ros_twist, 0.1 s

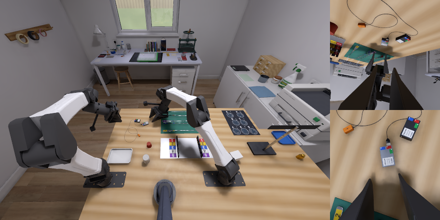R 420 91 914, -22 43 -87, 89 45 0, 44. L 346 271 1000, 30 -67 -68, 91 41 0, 26. Camera -79 -1 1517, 70 -1 -72, -1 -100 0

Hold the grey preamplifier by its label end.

right_twist: {linear: {x: 0.033, y: -0.165, z: 0.213}, angular: {x: 0.17, y: -0.26, z: -0.08}}
right_gripper: {position: 0.044}
left_twist: {linear: {x: 0.000, y: 0.000, z: 0.000}, angular: {x: 0.00, y: 0.00, z: 0.00}}
left_gripper: {position: 0.026}
